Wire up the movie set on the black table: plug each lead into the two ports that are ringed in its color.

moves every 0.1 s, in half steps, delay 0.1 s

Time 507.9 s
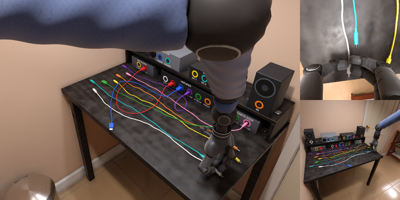C536 R562687399505600497585498553001t500486658i515507660m485511659e521522331

R497486500
Rt500523484m500481489
hold
hold
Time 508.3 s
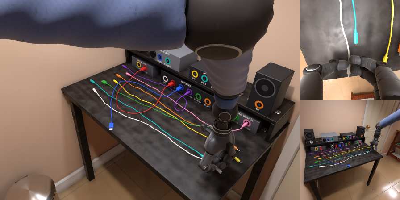C536 R562684399505600497585498553001t500485658i515506660m485511660e521521330

hold
R495478506500498500500
R492458517500494500500
R481450541500484500500
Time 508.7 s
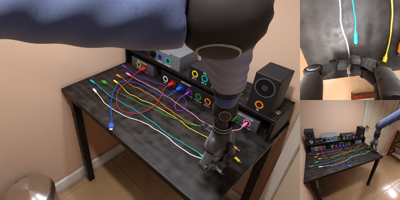C536 R562682400504600497584498554000t500486658i515506660m485511660e521520329

R472448565497476500500e505498529
R466452585497470500500e508506545
R463460595499466502500e511512554
R462470600498464503500e512514568
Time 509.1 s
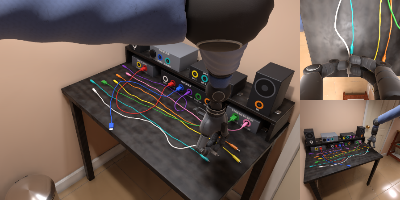C536 R557672412505600497574498567000t500486658i515506660m485511660e521519332

R460482599496462502500
R458490602497462500500
R459494600499464502500
R460496599499464502500
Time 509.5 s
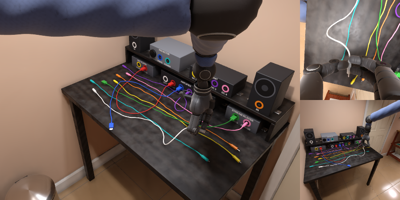C536 R548668434504600497553500585000t500486658i515506660m485511660e523522347

R459496597500464500500
R457496599500464500500
R459498597497462500500
R460498599497462500500
